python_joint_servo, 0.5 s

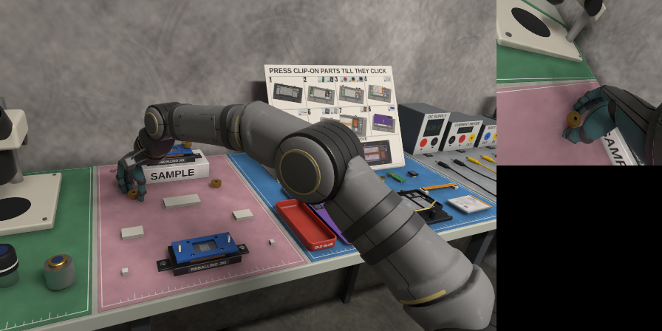R joints -1 50 -2 52 4 41 -3, 698 13 14, 0 0 -100, 100 2 0, 37, tips 13 14 105, 20 64 106, 5 64 106. Torso joints 335. Base. Camera 107 358 407, 57 -70 -43, -75 -65 7
arm.servo_j([-0.016, 0.875, -0.042, 0.914, 0.071, 0.709, -0.058])
arm.gripper.move(0.037)
arm.move_thumb(0.013, 0.014, 0.105)
arm.move_index(0.020, 0.064, 0.106)
arm.move_middle(0.005, 0.064, 0.106)
torso.move(0.335)
base.move(0.000, 0.000, 0.000)

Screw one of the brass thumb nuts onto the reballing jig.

arm.servo_j([-0.017, 0.875, -0.042, 0.915, 0.071, 0.707, -0.058])
arm.gripper.move(0.023)
arm.move_thumb(0.013, 0.022, 0.105)
arm.move_index(0.020, 0.056, 0.106)
arm.move_middle(0.005, 0.057, 0.106)
